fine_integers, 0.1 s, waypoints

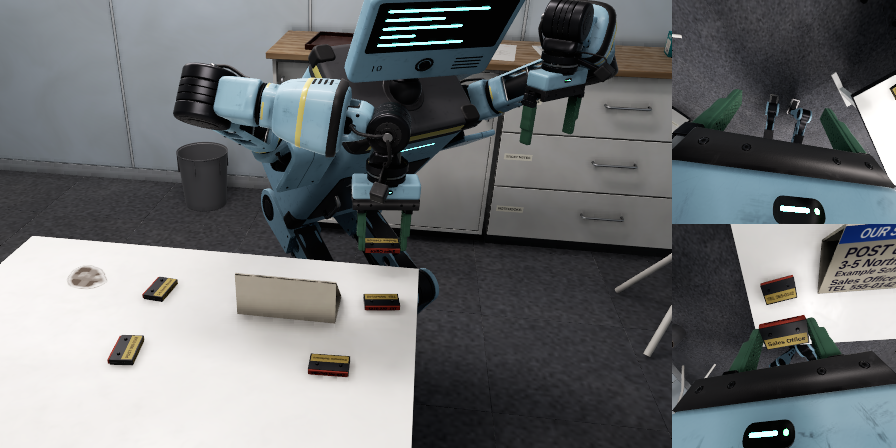R 495 -270 106, 0 -1 -100, -52 -85 0, 61. L 503 110 243, 0 0 -100, 0 -100 0, 110. Camera 1267 -873 652, -74 49 -46, 54 84 2
49514,-27011,10604,30187,-8529,74,6107,50310,10954,24330,-31411,-16,0,11000

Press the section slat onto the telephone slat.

49537,-26927,6887,30285,-8364,46,4600,50325,10893,24326,-31414,-11,2,11000
